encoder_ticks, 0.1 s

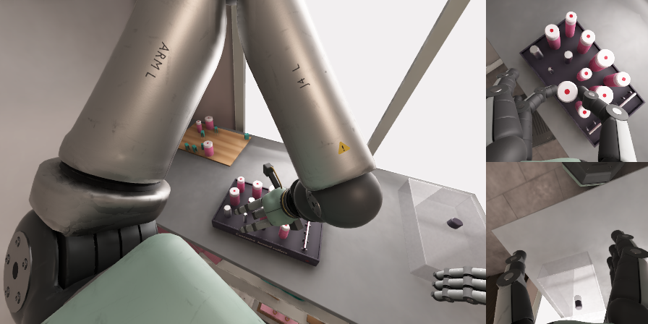R joints 129 48 -124 122 -74 20 69, 453 -254 148, 0 0 -100, 0 100 0, 126, tips 0 -75 145, 23 74 147, 0 74 147, -23 74 147. L joints 137 6 -124 139 -70 18 2, 374 185 146, 20 47 -86, 91 -41 -1, 26, tips 0 23 145, 23 -78 145, 0 -21 146, -23 -81 144. Torso joints 639. Base. Head 40 44. Camera 117 51 590, 55 47 -69, 65 -76 0
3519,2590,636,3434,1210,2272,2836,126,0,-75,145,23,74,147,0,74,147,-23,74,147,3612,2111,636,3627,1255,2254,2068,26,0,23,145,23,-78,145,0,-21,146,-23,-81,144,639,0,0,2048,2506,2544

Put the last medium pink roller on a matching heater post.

3519,2590,636,3434,1210,2272,2836,126,0,-75,145,23,74,147,0,74,147,-23,74,147,3613,2150,631,3634,1269,2239,2051,11,0,13,141,23,-77,145,0,-6,141,-23,-79,144,639,0,0,2048,2506,2544
